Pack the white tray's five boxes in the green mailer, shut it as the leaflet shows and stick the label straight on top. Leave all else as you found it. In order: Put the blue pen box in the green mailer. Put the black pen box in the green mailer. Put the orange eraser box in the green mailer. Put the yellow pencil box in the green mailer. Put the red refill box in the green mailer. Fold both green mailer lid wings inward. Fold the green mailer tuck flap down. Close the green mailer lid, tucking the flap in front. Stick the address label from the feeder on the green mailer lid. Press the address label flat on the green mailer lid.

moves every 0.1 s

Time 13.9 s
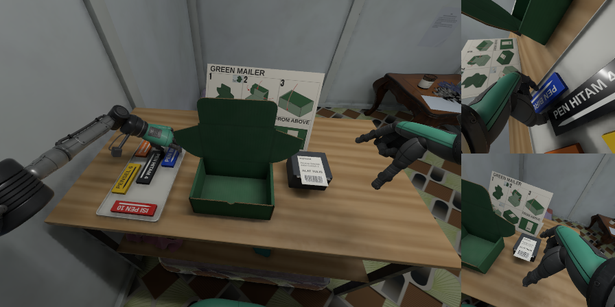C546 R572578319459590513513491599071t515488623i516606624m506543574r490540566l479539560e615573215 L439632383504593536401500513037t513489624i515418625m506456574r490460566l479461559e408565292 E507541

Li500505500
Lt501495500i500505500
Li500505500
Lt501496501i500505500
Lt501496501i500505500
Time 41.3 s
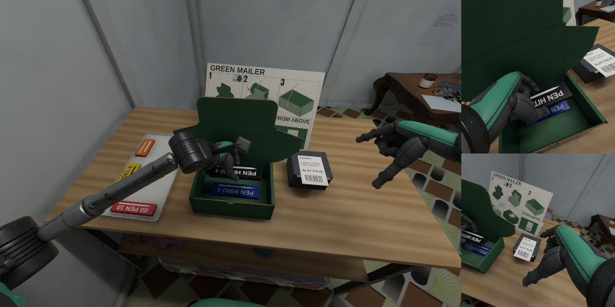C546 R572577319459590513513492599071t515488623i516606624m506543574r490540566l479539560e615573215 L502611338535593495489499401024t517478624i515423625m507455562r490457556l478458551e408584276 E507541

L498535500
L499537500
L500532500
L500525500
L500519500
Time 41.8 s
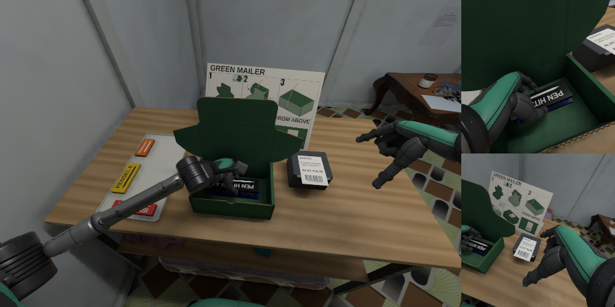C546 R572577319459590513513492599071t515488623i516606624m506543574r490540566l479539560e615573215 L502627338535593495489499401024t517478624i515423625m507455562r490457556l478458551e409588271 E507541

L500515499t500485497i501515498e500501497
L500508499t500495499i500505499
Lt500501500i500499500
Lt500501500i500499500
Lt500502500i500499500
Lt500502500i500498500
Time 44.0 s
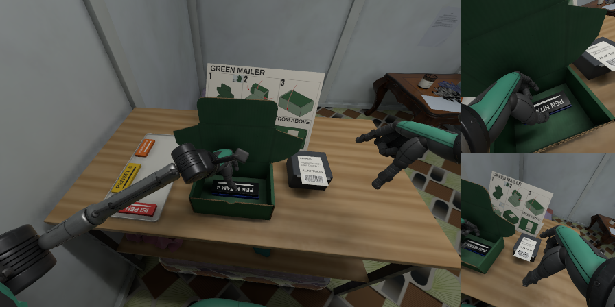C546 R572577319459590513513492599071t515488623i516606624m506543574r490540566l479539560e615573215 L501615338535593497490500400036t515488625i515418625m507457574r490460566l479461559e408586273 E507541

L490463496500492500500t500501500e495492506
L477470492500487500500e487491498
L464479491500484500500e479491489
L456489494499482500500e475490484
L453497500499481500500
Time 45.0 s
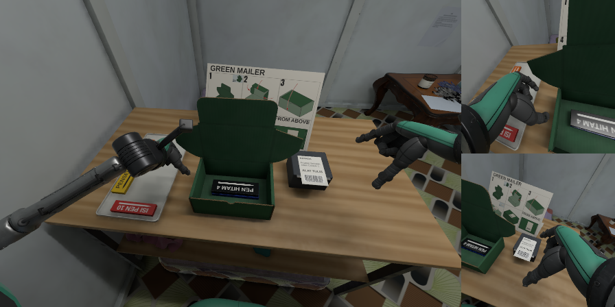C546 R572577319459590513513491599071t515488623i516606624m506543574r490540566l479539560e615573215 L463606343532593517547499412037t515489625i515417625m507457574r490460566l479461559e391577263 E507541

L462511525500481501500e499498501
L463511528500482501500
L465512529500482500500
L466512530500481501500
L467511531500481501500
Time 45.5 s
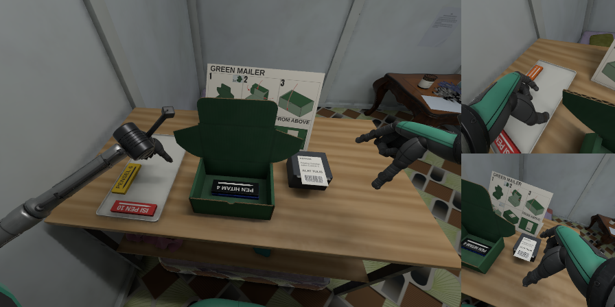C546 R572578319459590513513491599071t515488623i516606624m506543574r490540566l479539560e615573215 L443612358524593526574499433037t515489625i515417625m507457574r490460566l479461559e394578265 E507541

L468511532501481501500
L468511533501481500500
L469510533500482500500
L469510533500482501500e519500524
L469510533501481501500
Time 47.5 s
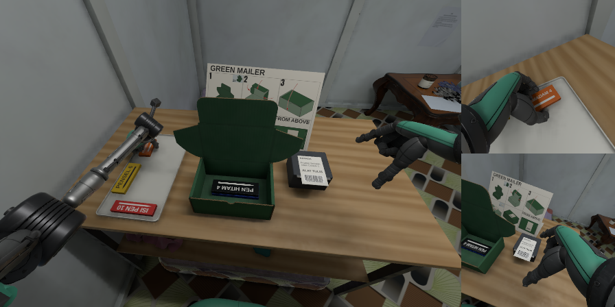C546 R572577319459590513513491599071t515488623i516606624m506543574r490540566l479539560e615573215 L416633389505593536599500487033t515486625i515420625m507457574r490460566l479461559e417581286 E507541

L504507499t500496500i500498500
Lt500496500
hold
Lt499496500
Lt499495500
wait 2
Lt499495500
hold
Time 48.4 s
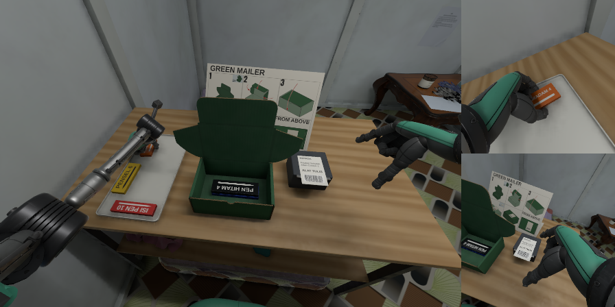C546 R572577319459590513513491599071t515488623i516606624m506543574r490540566l479539560e615573216 L416634389505593536599499487029t516481625i515417625m507457574r490460566l479461559e418581286 E507541

Lt499495499
Lt499495499
Lt499495499
hold
hold
Lt500497499i501506500
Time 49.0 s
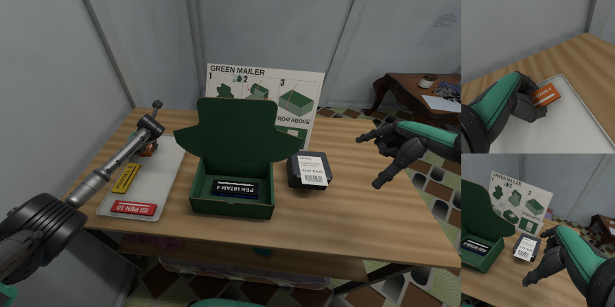C546 R572577319459590513513491599071t515488623i516606624m506543574r490540566l479539560e615573215 L416634389505593536599500487024t516476624i515418625m507457574r490460566l479461559e418581286 E507541

Lt500489498i501513499m500500497r500500497l500500498
Lt501482495i502521497
Lm500500497l501500497
L500500500t501481495i501520497m500500497r500500497
L500499500m500500497l501499498
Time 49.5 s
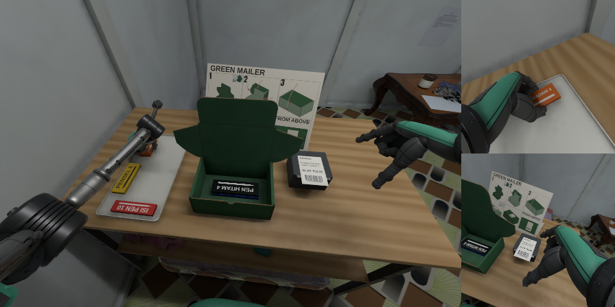C546 R572577319459590513513491599071t515488623i516606624m506543574r490540566l479539560e615573215 L416634389505593536599500487021t516474624i515420625m507457571r490460563l479461557e418581286 E507541

L500496500i502520497m500500497r500500497l500500498
L500492500m500500497r500500497l500500498
L500487500
L499483499500501500500m500500497r499500497l500499498e492495500
L500479496500504500500e486495496
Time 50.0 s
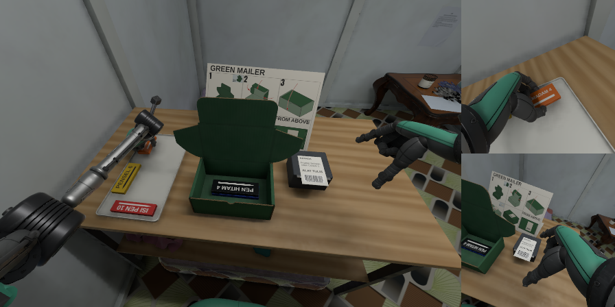C546 R572577319459590513513492599071t515488623i516606624m506543574r490540566l479539560e615573215 L416629389505593536599500486021t515474624i516420625m507456566r490460559l479460553e416580285 E507541

L503474487500509500500t502481495m500500497r500499498l500499498
L508473476500514500500
L513475466500517500500
L518480459500519500500t503482495m500499499r499499499l500499499
L522485457500520500500e465492467
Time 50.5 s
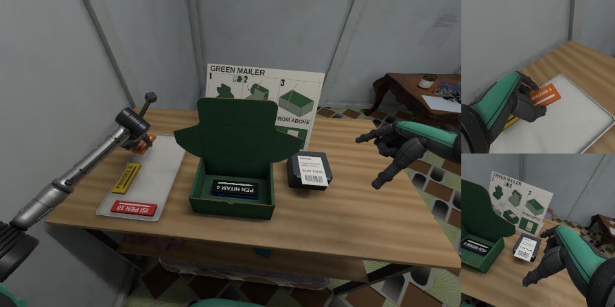C546 R572578319459590513513492599071t515488623i516606624m506543574r490540566l479539560e615573215 L422616375513593534592501462021t515474624i516420625m507456563r490459557l479459551e400580272 E507541

L525488457499520500500
L527489459499520499500m500499500r500498499
L530490461499520499500
L533491463499520499500
L536492465500520500500
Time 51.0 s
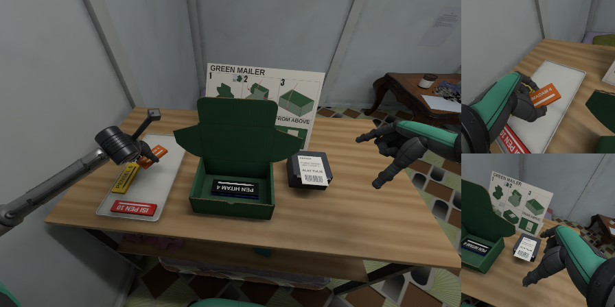C546 R572577319459590513513492599071t515488623i516606624m506543574r490540566l479539560e615573215 L437611353524593526572500431022t516474624i516420625m507455563r490457556l478458551e387573259 E507541

L538492469500520500500e490488492
L541493472499520499500e495493497
L544493476499520499500e501501502
L546495480500520499500e507508506
L548495485500520499500e513513510
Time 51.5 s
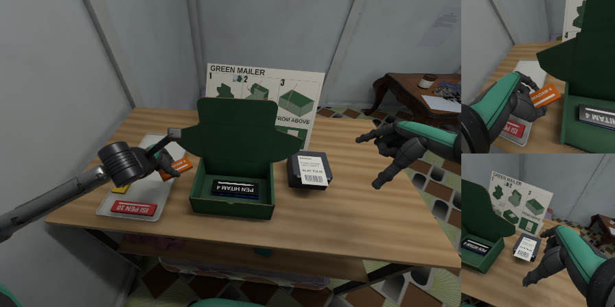C546 R572577319459590513513492599071t515488623i516606624m506543574r490540566l479539560e615573215 L460607338532593515543500410022t516474624i516420625m507455563r490457556l478458551e386572258 E507541

L549496489500520500500e518517514
L550497494500519500500e522518518
L550498499500519499500
L550499504500520499500
L548501507500519500500
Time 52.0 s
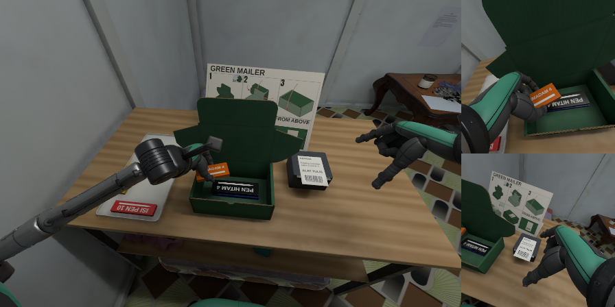C546 R572577319459590513513491599071t515488623i516606624m506543574r490540566l479539560e615573215 L487606335535594502507500400022t516474624i516420625m507455563r490457556l478458551e399581268 E507541

L542502510500516499500
L532502509500512499500
L516501505501507499500
L504500502
L499500500500500500500
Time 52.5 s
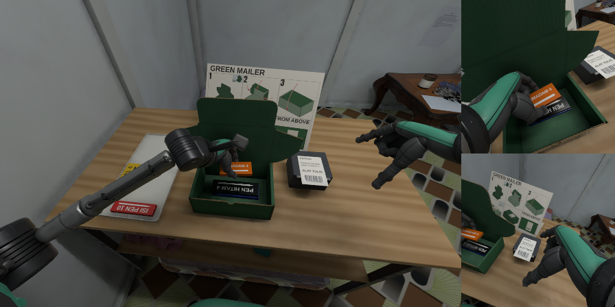C546 R572578319459590513513492599071t515488623i516606624m506543574r490540566l479539560e615573215 L501607338535593496488500401022t516474624i516420625m507455563r490457556l478458551e408584275 E507541

hold
hold
L500505500500504499500
L500512501500509499500
L500524501500508500500
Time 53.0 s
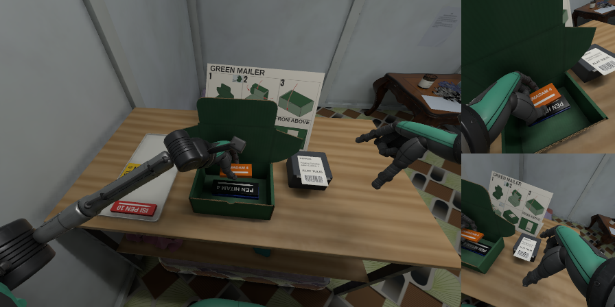C546 R572578319459590513513492599071t515488623i516606624m506543574r490540566l479539560e615573215 L501610338536593493482500402022t516474624i516420625m507455563r490457556l478458551e407584275 E507541

L500534500
L500534500500501500500
L500528500e499504495
L500521500
L499515500t502486496i501515498
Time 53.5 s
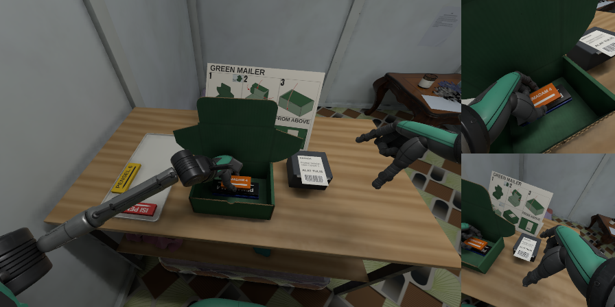C546 R572577319459590513513492599071t515488623i516606624m506543574r490540566l479539560e615573215 L501625338535593492479500402022t516474624i516420625m507455563r490457556l478458551e407586271 E507541

L500508499t500495499i500505500
Lt500501500i500499500
L500499500t500501500i500499500
Lt500502500i500498500
Lt500502500i500498500
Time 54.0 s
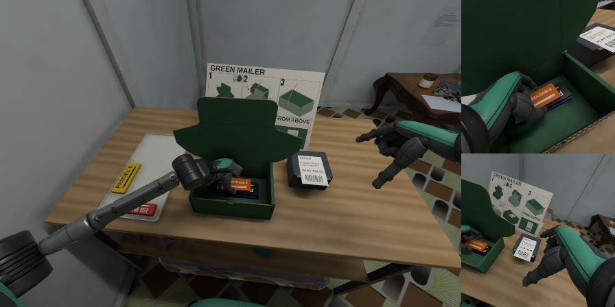C546 R572577319459590513513492599071t515488623i516606624m506543574r490540566l479539560e615573215 L501628338535593492479500402025t516476624i515418626m507455563r490457556l478458551e407586271 E507541

Lt500506500i500496500m500501502r500501501l500501501
Lt499510500i500497500m500501505r500501502
Li500499500m500500506r500502506l501502505
Li500502500m500500506r500501504l501501504
Li500504500m500500506r500503504
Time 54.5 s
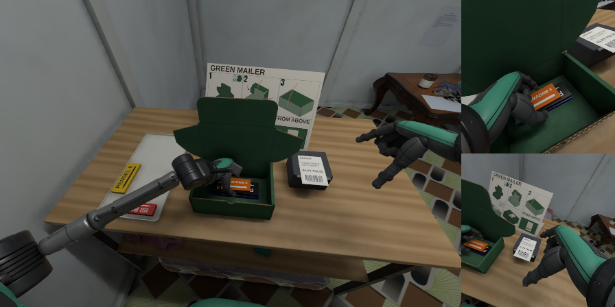C546 R572577319459590513513492599071t515488623i516606624m506543574r490540566l479539560e615573215 L501627338535593492479500402036t515486624i515415626m507455569r490459560l479460555e407586271 E507541

Lr500501505l501501503
Lm499501503
Ll500501503
hold
Lm500500501r500500501
Ll500499501
R500499500 L500499500
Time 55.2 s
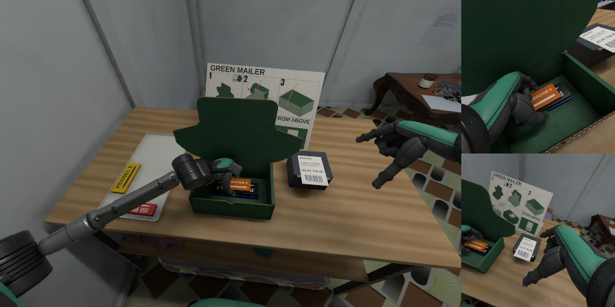C546 R572577319459590513513492599071t515488623i516606624m506543574r490540566l479539560e615573215 L501627338535593492479500402034t515487624i515418626m506457574r490460566l479461559e407586271 E507541

R500494500e499496500 L500494500e504500494
R500485499e497489500 L500485500501500500500e508496488
R500477499501500500500e497482500 L500477500e511490486
R500474498e499478500 L499474499e511487488
R500474499e500478502 L500475499e510487489
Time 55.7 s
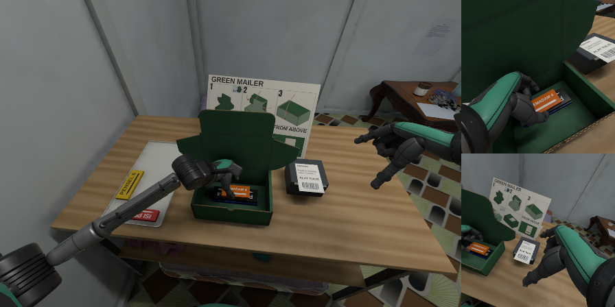C545 R573577321459590514513491599071t515488623i516606624m506543574r490540566l479539560e615573218 L501627341535593493479501402034t515487624i515419626m506456574r490460566l478461560e411590268 E507541

R500478501e499479502 L500478500e510487491
R500482501e499480500 L500482500e510486491
R500485500e498481498 L500485500e510487490
R500492500499500500500e497486498 Le510491489
hold
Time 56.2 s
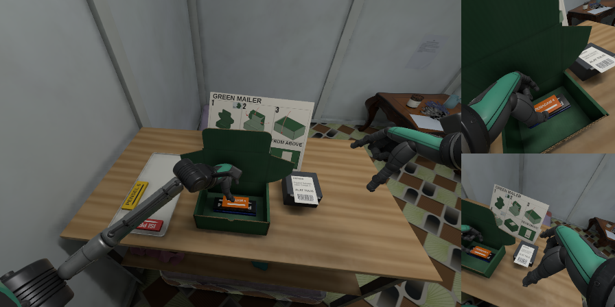C543 R573579325459590513513491599071t515488623i516606624m506543574r490540566l479539560e615576222 L502629344535593493478500402034t515487624i515419626m506456574r490460566l478461560e417596267 E507541

hold
L500501500499500500500
hold
Lt500501500
L492497498500496500500t500503500i500498500
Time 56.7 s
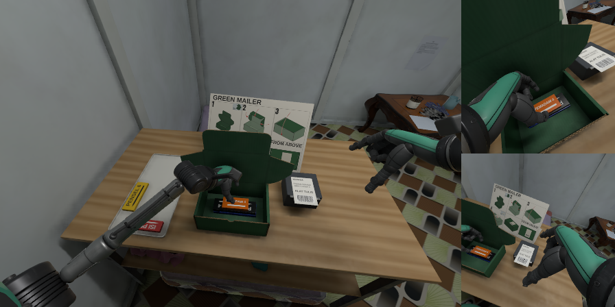C543 R573580325459590513513492599071t515488623i516606624m506543574r490540566l479539560e614576222 L502630344535593492478500402034t515487624i515419626m506456574r490460566l478461560e417597266 E507541

L479494496500489500500
L469494495500485500500
L464495496500482500500
L461497498500481500500
L461498499500481501500
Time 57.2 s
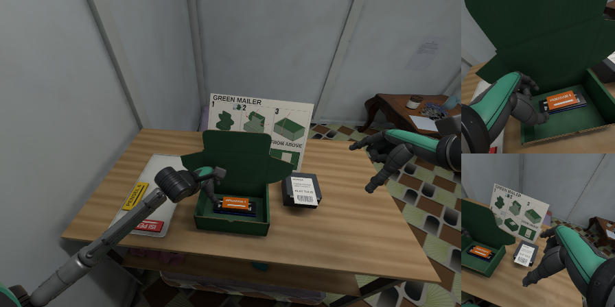C543 R573579325459590513513492599071t515488623i516606624m506543574r490540566l479539560e614576222 L488628343536593501502500400038t515489624i515417626m506456574r490460566l478461560e411597257 E507541

L461500501500481501500
L461501502500480500500
L461502503500480500500
L462503504500481501500
L463504505500481501500
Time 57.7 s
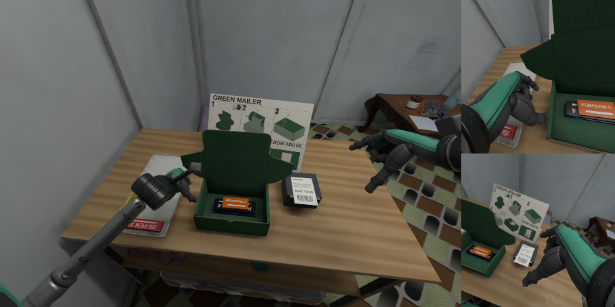C543 R573579325459590513513492599071t515488623i516606624m506543574r490540566l479539560e614576222 L465628345533593515541500409038t515489624i515417626m506456574r490460566l478461560e407597247 E507541

L463505506500480500500
L463507507499480500500
L463507507499481501500
L463508507500481501500e503502499
L464508508500480500500e504502501
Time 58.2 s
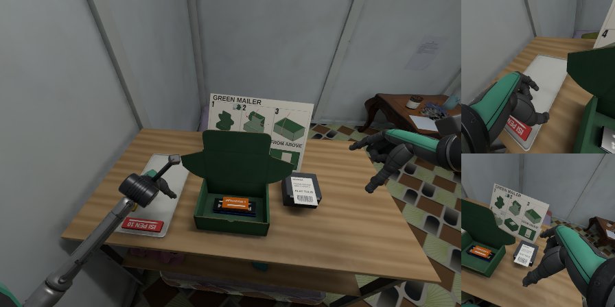C543 R573579325459590513513492599071t515488623i516606624m506543574r490540566l479539560e614576222 L446631349526593524568500427038t515490624i515417626m506456574r490460566l478461560e409598244 E507541

L464508509500480500500
L465508509500481501500
L465509509500481501500
L465510509500480500500
L465510509500480500500e507502512
